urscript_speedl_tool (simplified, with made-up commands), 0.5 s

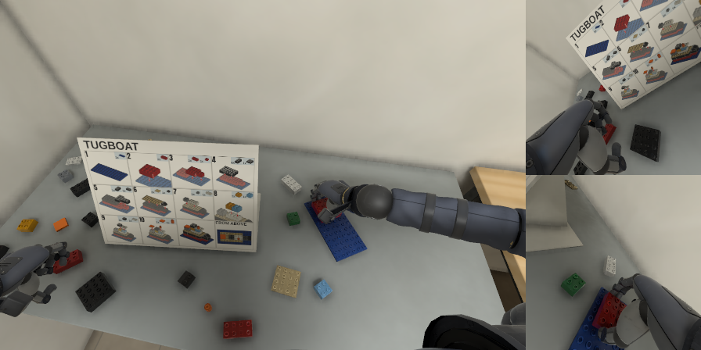R 175 634 362, -2 100 2, -38 -2 93, 58, tips 15 9 124, 24 82 125, 6 82 125, -10 42 56, -22 42 51. L -435 555 149, 0 100 0, 4 0 -100, 22, tips 17 -21 107, 17 -73 107, 6 -44 74, -10 -40 66, -22 -39 59. Base. Camera 666, 0 79 61, 100 0 0

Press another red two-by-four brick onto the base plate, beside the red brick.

right: speedl(in_tool([-0.002, -0.002, 0.002, 0.00, 0.00, 0.00]), a=5)
right: rq_move(140)
right: set_thumb([0.000, 0.000, 0.000])
right: set_index([0.000, 0.000, 0.000])
right: set_middle([0.000, 0.000, 0.000])
right: set_ring([0.000, 0.000, 0.000])
right: set_little([0.000, 0.000, 0.000])
left: speedl(in_tool([0.000, 0.000, 0.000, 0.00, 0.00, 0.00]), a=5)
left: rq_move(197)
left: set_thumb([0.000, 0.000, 0.000])
left: set_index([0.000, 0.000, 0.000])
left: set_middle([0.000, 0.000, 0.000])
left: set_ring([0.000, 0.000, 0.000])
left: set_little([0.000, 0.000, 0.000])
set_base([0.000, 0.000, 0.000])
